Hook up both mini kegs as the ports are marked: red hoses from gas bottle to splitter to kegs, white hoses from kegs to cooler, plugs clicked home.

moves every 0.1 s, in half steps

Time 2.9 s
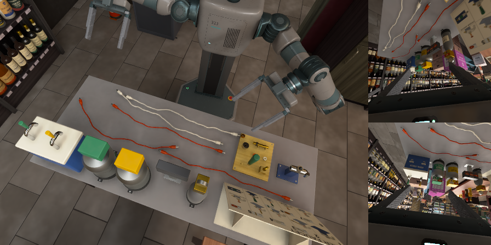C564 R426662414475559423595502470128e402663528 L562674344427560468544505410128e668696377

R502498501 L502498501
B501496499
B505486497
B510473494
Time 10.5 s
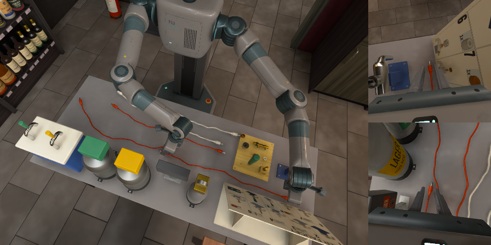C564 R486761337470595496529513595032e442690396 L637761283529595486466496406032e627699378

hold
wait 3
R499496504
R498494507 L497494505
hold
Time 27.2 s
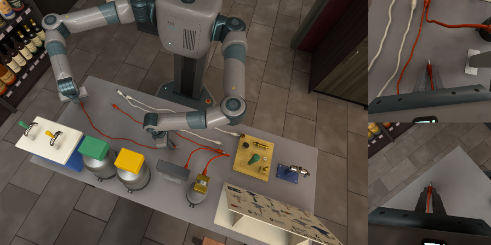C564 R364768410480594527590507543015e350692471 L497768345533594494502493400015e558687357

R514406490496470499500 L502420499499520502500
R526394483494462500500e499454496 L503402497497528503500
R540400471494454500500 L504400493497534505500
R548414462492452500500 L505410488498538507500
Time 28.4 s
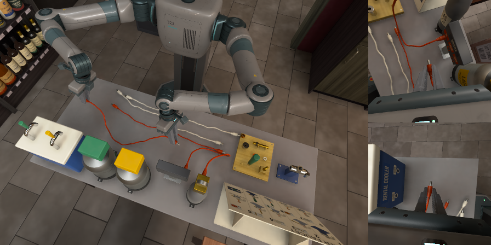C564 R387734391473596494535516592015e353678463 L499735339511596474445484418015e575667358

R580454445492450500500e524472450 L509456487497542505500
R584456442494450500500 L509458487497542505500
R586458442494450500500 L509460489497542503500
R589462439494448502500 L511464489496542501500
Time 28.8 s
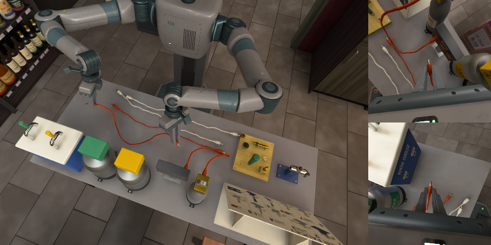C564 R401727381476596483508519598015e357673454 L500728337503596471428481433015e583665360

R595466437494448502500 L511468489496542501500
R599470436495448503500 L511470489496542501500
R605474434497450503500 L513476488496542499500
R608476431497450503500 L515480488495540497500
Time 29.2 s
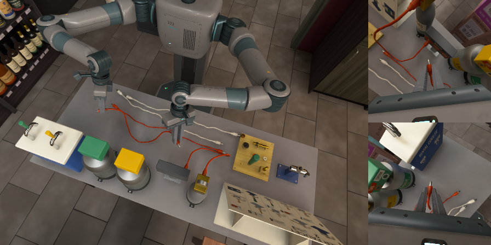C564 R416723371481595475480521596015e364671444 L502724335495595469414480453015e589664361

R612480430497450503500 L516486490497540495500e529498507
R615482427497450505500 L516490490497540495500e529500507
R618484429497448505500 L514496490497542495500e529502507
R618484429497448505500 L513500488497542495500
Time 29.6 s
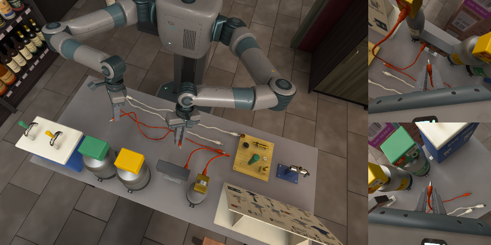C564 R435720359486594470453521586015e374669430 L504723333491594468405482474015e594663362

R618484429497448505500 L513506486495542495500
R616484429497450505500 L511514487495542495500
R616484429497450505500 L508524485495542495500
R614486430497450505500 L506536484497542497500
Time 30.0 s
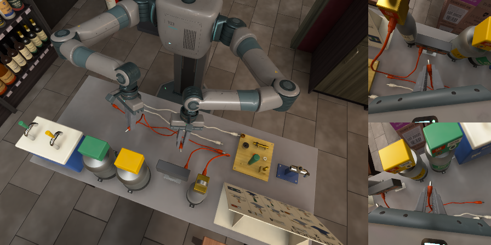C564 R454718347493594466431520569015e387667419 L506726330486594469401484497015e599665363

R605486430497448505500 L501552481498542499500
R591490432497448505500 L498570478498542501500
R565494433497448503500 L493584475498542501500
R537498436496452501500 L491588473499538502500
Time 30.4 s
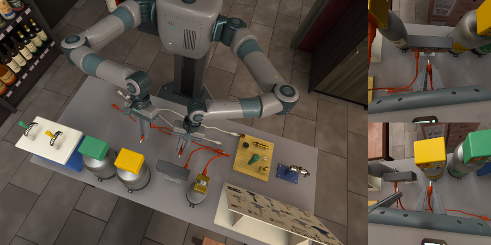C564 R468717336500593465413518546015e399667411 L506737326479594472403485520015e602673363

R510500437496460499500 L487570466499530502500
R491502442496472499500 L484546463498520501500
R487502458 L486520471498510501500
R492500477498492501500
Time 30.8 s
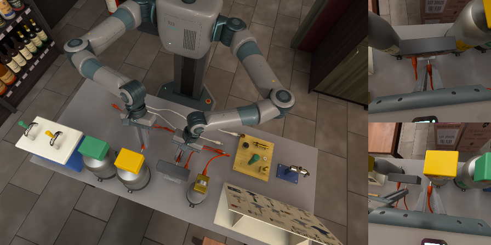C564 R468717328506593464407519533015e402669409 L504745321476594475406484531015e602679363

R496498493 L497500495
R500496500
hold
hold
hold
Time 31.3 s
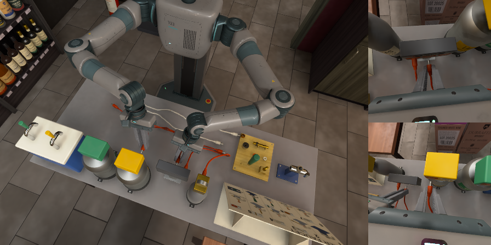C564 R467717326506593464407519531015e402669409 L503745320476593474406484531015e601679363

hold
hold
R495498505 L497496505
hold
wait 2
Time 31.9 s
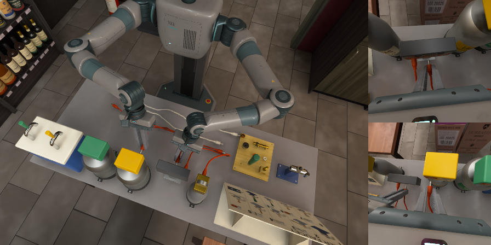C564 R467717326506593463407519531015e402669409 L503745320476593474406484531015e601679363

L499498502
L499498502
hold
R498498501 L498498501
R497498497 L495498497
R495498491 L494498491
R494498485 L492496486
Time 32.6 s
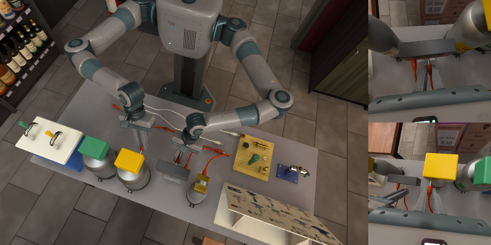C564 R467717325506593464407519531015e402669409 L503745319476593474406484531015e601679362

R491498484 L491496484e482496495
R491498482 L491496482
R490498478498500501500 L490498478498500501500
R488498470496502501500 L488498470496500501500
